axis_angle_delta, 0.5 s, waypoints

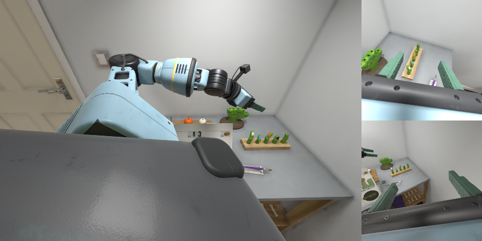R 435 -140 506, 70 64 -31, 71 -66 23, 110. L 514 459 332, 89 -6 -46, -10 -99 -6, 75. Head 75 38. Camera 104 83 606, 20 76 -62, 97 -26 0

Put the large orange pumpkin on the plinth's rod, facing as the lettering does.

right position: 0.0 0.0 0.0
left position: -4.3 16.3 -9.7; rotation: -0.04 0.42 0.91 15.8
head: -0.1 0.0
